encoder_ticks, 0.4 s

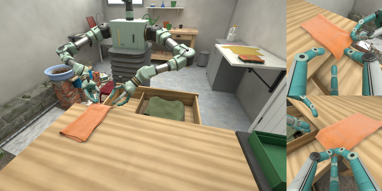R joints 64 42 -88 104 -149 30 -34, 582 -57 868, 55 64 -53, 48 -77 -42, 2, tips 0 -6 147, 8 4 147, -10 6 148. L joints 74 45 -96 106 -142 29 -33, 582 76 892, 53 -63 -57, -47 -78 41, 58, tips 0 37 146, 32 -19 146, -32 -19 147. Torso joints 359. Base. Camera 1144 382 1358, -80 -19 -57, -24 97 1
2776,2527,1047,3233,347,2389,1667,2,0,-6,147,8,4,147,-10,6,148,2889,2556,956,3254,436,2380,1668,58,0,37,146,32,-19,146,-32,-19,147,359,0,0,2048

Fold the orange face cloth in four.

2776,2527,1047,3232,347,2389,1666,48,0,24,123,-31,-18,108,31,-18,108,2796,2560,1001,3237,363,2331,1685,58,0,37,146,32,-19,146,-33,-19,146,359,0,0,2048
